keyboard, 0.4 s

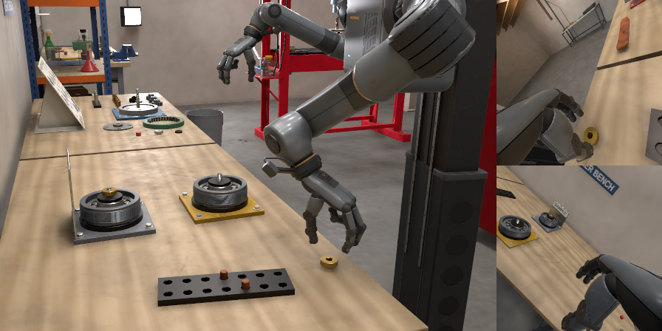R -30 225 1640, 0 100 0, -88 0 -47, 71, tips 17 3 124, 28 90 125, 6 90 125, -13 40 67. L 162 434 896, 0 100 1, -90 0 43, 50, tips 16 -13 124, 27 -80 125, 6 -80 125, -13 -40 67. Camera 492, 0 30 95, 100 0 0

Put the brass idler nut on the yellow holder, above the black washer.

R> x1 L> d1 f30 w1
